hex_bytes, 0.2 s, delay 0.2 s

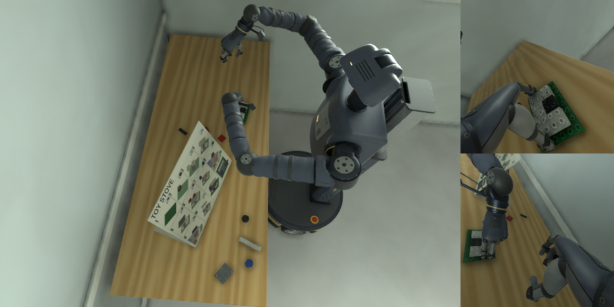R 40 983 971, 0 100 0, -83 0 -55, 30, tips 16 15 109, 16 76 108, 6 44 74, -10 40 66, -22 39 60. L 75 1161 815, 0 100 0, -28 0 -96, 96, tips 14 14 122, 24 -104 125, 6 -106 125, -10 -42 58, -22 -41 53. Base. Camera 1186, 3 90 43, 100 -4 0

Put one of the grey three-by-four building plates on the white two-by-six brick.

800800800800800800C4A7FF8017F180080080080080080080080080080080080080180C7678008007E300080D7F78028018107FB80182D7FE8017FF80F7F880180D800800800
